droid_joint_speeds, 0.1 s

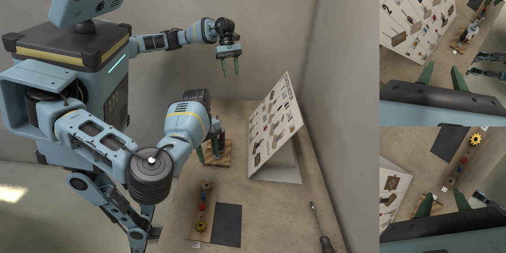R joints 85 32 -81 113 -116 101 131, 425 -137 144, 14 -14 -98, -80 -60 -3, 50. L joints 85 55 -57 91 -80 84 -44, 528 278 270, 12 -50 -86, -97 -22 0, 43. Torso joints 486. Base. Camera 455 -745 695, -11 81 -57, 99 8 -9

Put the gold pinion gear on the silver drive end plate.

[-0.13, 0.61, -0.16, 0.46, -0.38, -0.10, -0.17, 0.55, 0.00, 0.00, 0.00, 0.01, 0.00, 0.00, 0.01, 0.61, 0.000, 0.000, 0.000, 0.00]
